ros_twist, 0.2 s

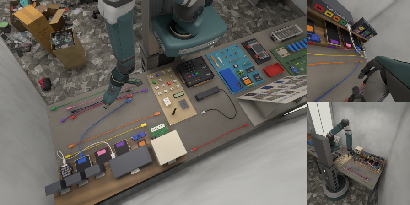R 165 -405 954, -22 -12 -97, 55 -84 -1, 13, tips 18 27 107, 18 67 108, 7 43 74. Base. Camera 520 -355 1690, -33 18 -93, 40 92 3

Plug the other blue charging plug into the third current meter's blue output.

twist: {linear: {x: -0.049, y: 0.171, z: -0.084}, angular: {x: -0.09, y: 0.06, z: 0.08}}
gripper: {position: 0.013}
thumb: {thumb_x: 0.000, thumb_y: 0.000, thumb_z: 0.000}
index: {index_x: 0.000, index_y: 0.000, index_z: 0.000}
middle: {middle_x: 0.000, middle_y: 0.000, middle_z: 0.000}
cmd_vel: {linear: {x: 0.000, y: 0.000}, angular: {z: 0.00}}
